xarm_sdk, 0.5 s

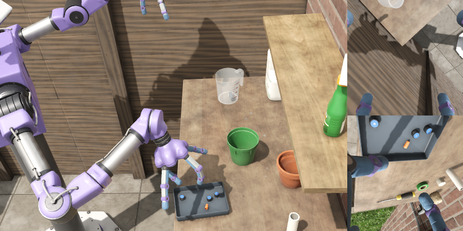R 528 -597 151, 25 -42 -87, 53 -69 49, 79, tips 0 -49 179, 146 0 157, 0 49 179, -146 0 157. L 755 39 521, 24 -10 -97, -44 -90 -2, 195, tips 0 110 179, 110 0 179, 0 -110 179, -110 0 179. Camera 214 -1439 1268, 24 71 -66, 91 -40 -9
right.set_servo_cartesian([527.6, -596.5, 151.0, 150.6, 2.8, 36.1])
right.set_gripper_position(345)
right.move_thumb(0.0, -49.4, 178.8)
right.move_index(146.1, 0.3, 157.3)
right.move_middle(0.0, 49.5, 178.8)
right.move_ring(-145.9, 0.3, 157.3)
left.set_servo_cartesian([755.3, 38.8, 521.2, -178.7, -15.0, -26.6])
left.set_gripper_position(850)
left.move_thumb(0.0, 109.8, 178.8)
left.move_index(109.9, 0.0, 178.8)
left.move_middle(0.0, -109.9, 178.8)
left.move_ring(-109.9, 0.0, 178.8)

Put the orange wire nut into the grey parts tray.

right.set_servo_cartesian([526.2, -596.0, 152.8, 150.2, 2.7, 35.4])
right.move_thumb(0.0, -49.5, 178.7)
right.move_index(145.5, 0.3, 157.6)
right.move_middle(0.0, 49.9, 178.9)
right.move_ring(-145.9, 0.3, 157.2)
left.set_servo_cartesian([755.4, 38.6, 521.1, -178.7, -15.0, -26.6])
